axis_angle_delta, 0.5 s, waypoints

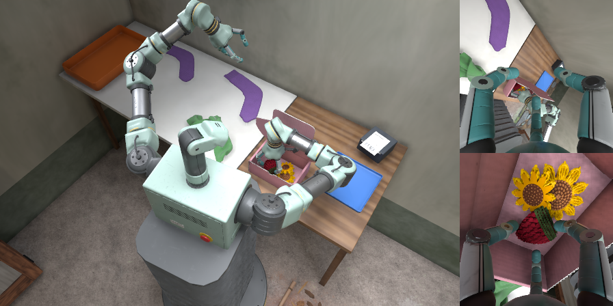R 431 -98 46, 0 0 -100, -98 18 0, 67, tips 0 -42 147, 36 21 147, -36 21 146. L 619 148 425, 35 -50 -79, 78 -31 54, 66, tips 0 41 147, 35 -21 147, -35 -21 147. Base. Camera -411 -343 1345, 51 27 -81, 44 -90 -2

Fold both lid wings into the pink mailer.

right position: -0.1 0.0 3.3; gripper: 6.6; thumb: 0.0 0.0 0.0; index: 0.0 0.0 0.0; middle: 0.0 0.0 0.0
left position: 0.0 0.0 0.0; gripper: 6.6; thumb: 0.0 0.0 0.0; index: 0.0 0.0 0.0; middle: 0.0 0.0 0.0
base: 0.0 0.0 0.0
